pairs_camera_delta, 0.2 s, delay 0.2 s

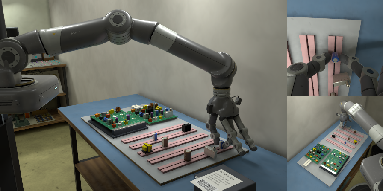R 288 169 1064, 6 97 23, 50 17 -85, 18, tips 0 -22 176, 30 119 162, 0 19 178, -30 122 159. Base. Camera 1301, -3 -96 -27

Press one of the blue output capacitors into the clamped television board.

grip=-18 thumb thumb_x=+0 thumb_y=+3 thumb_z=+0 index index_x=+0 index_y=+6 index_z=-6 middle middle_x=+0 middle_y=-3 middle_z=+0 ring ring_x=+0 ring_y=+2 ring_z=-2 | base forward=+0 left=+0 turn_left=+0.0
